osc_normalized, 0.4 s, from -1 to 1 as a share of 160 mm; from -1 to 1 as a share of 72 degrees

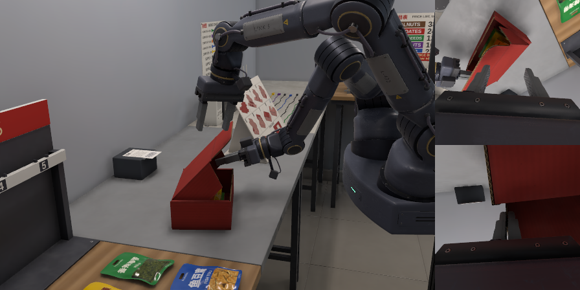R 540 -103 110, 95 -1 -30, 1 100 3, 2. L 542 95 274, 23 -14 -96, 85 51 13, 62. Base. Camera 455 1141 545, 7 -95 -29, -100 -7 -2

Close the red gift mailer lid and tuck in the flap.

[0.000, 0.000, 0.000, 0.000, 0.000, 0.000, 0.94, 0.072, -0.368, -0.030, 0.125, 0.128, -0.319, -0.46, 0.000, 0.000, 0.000]
